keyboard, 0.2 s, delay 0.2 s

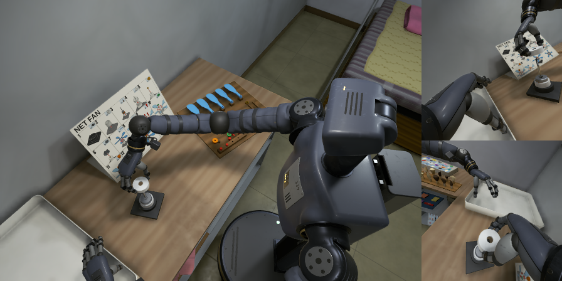R -218 891 416, 25 94 -21, -66 1 -75, 49, tips 14 15 124, 24 79 126, 6 79 125, -10 43 56, -22 42 51. L -293 937 181, -10 82 56, 60 50 -62, 96, tips 15 12 123, 21 -106 124, 4 -106 125, -12 -107 122, -28 -104 102. Base. Camera 1088, 4 82 57, 100 -5 0

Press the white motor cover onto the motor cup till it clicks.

R> f1 x15
